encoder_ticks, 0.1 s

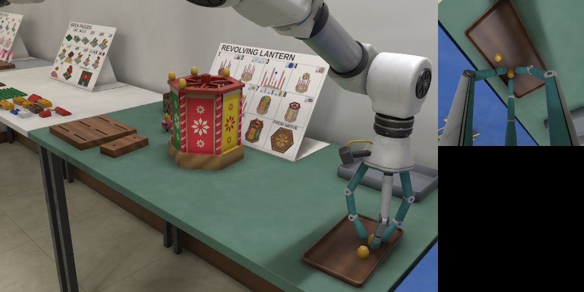R joints 66 99 -95 76 102 -60 -33, 249 -819 21, 0 0 -100, 99 12 0, 24, tips 0 -18 199, 16 9 199, -16 9 199. Torso joints 328. Base. Camera -459 -789 448, 87 34 -36, 37 -93 1
2798,3174,969,2916,3214,1362,1672,24,0,-18,199,16,9,199,-16,9,199,328,0,0,2048

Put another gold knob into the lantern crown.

2797,3172,967,2914,3216,1366,1672,26,0,-20,199,17,10,200,-17,10,199,328,0,0,2048
